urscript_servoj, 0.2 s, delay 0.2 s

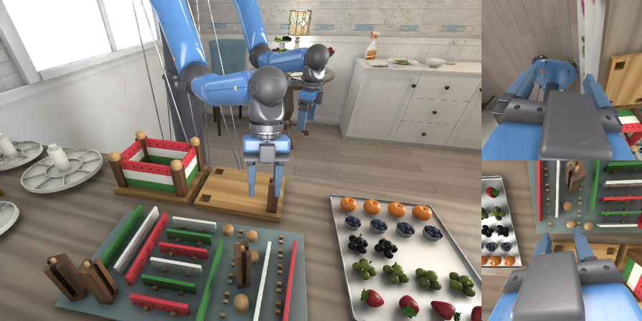R joints 21 27 80 -10 -93 35, 593 -450 185, 16 -25 -96, -85 -53 0, 46. L joints -27 26 80 0 -106 27, 532 -15 165, 0 0 -100, 0 -100 0, 94. Torso joints 804. Base. Camera 768 -806 539, -46 68 -57, 83 55 -1
servoj([0.3591, 0.4662, 1.4037, -0.1781, -1.6296, 0.6173]) # right
rq_move(130) # right
servoj([-0.4713, 0.4503, 1.3974, 0.0003, -1.8476, 0.4714]) # left
rq_move(0) # left
set_torso([0.804])
set_base([0.000, 0.000, 0.0000])

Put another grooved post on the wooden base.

servoj([0.5346, 0.6847, 1.0487, -0.0573, -1.5294, 0.2604]) # right
servoj([-0.4715, 0.4507, 1.3963, 0.0000, -1.8473, 0.4715]) # left
